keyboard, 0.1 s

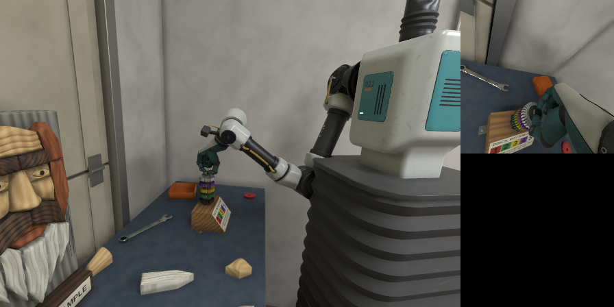R -73 257 764, -1 100 -2, -72 1 69, 5, tips 18 32 105, 18 61 107, 6 44 72, -9 40 65, -21 39 58. Base. Camera 1275, 1 23 97, 100 -4 0

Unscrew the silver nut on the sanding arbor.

> q11 x5 thumb 1 1 1 index 1 -1 1 middle 0 0 -2 ring 0 1 -2
